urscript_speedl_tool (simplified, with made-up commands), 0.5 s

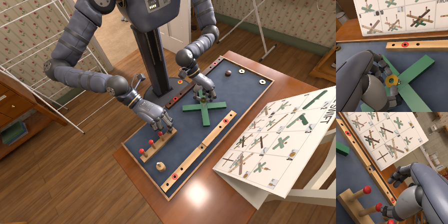R -98 519 251, 15 94 -31, 89 -27 -38, 46, tips 15 16 125, 24 77 126, 6 77 125, -10 40 66, -21 40 59. L 84 606 417, -9 94 -33, -96 0 27, 12, tips 18 -28 107, 18 -64 108, 6 -45 64, -10 -42 57, -22 -41 52. Base. Camera 659, -12 85 52, 99 14 0

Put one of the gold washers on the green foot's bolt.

right: speedl(in_tool([0.000, 0.000, 0.000, 0.00, 0.00, 0.00]), a=5)
right: rq_move(132)
right: set_thumb([0.000, 0.000, 0.000])
right: set_index([0.000, 0.000, 0.000])
right: set_middle([0.000, 0.000, 0.000])
right: set_ring([0.000, 0.000, 0.000])
right: set_little([0.000, 0.000, 0.000])
left: speedl(in_tool([0.011, -0.011, 0.023, -0.01, 0.00, 0.00]), a=5)
left: rq_move(255)
left: set_thumb([0.000, 0.000, 0.000])
left: set_index([0.000, 0.000, 0.000])
left: set_middle([0.000, 0.000, 0.000])
left: set_ring([0.000, 0.000, 0.000])
left: set_little([0.000, 0.000, 0.000])
set_base([0.000, 0.000, 0.000])
